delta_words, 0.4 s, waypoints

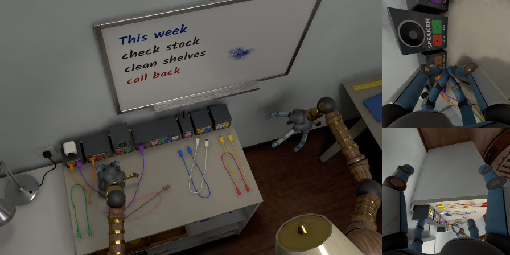R 531 1660 870, -50 87 -6, -52 -35 -77, 195, tips 0 -110 179, 109 0 179, 0 109 179, -109 0 179. L -326 1688 679, -27 62 74, 81 56 -17, 3, tips 0 16 177, 7 3 171, -3 -7 171, -17 -4 177. Base. Camera 1755, 4 88 47, 100 -4 0

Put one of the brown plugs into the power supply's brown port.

R right 0t500500500m500500500r500500500 L left 3 down 7 away 8 tipaway 0 close 3t500488493i493497496m503507496r519513489 B500500500
